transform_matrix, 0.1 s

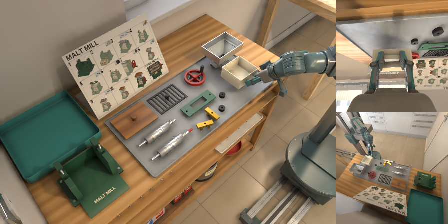R 423 -415 101, -1 -57 -82, 100 -3 1, 39. Base. Camera 1237 -24 970, -39 -46 -79, -75 66 -1
matrix: 0.026 1.000 -0.012 0.423 0.820 -0.028 -0.572 -0.415 -0.572 0.005 -0.820 0.101; gripper: 0.039
base: 0.000 0.000 0.000

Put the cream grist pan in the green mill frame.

matrix: 0.023 1.000 -0.017 0.424 0.816 -0.028 -0.577 -0.414 -0.578 0.000 -0.816 0.100; gripper: 0.000
base: 0.021 0.000 0.000
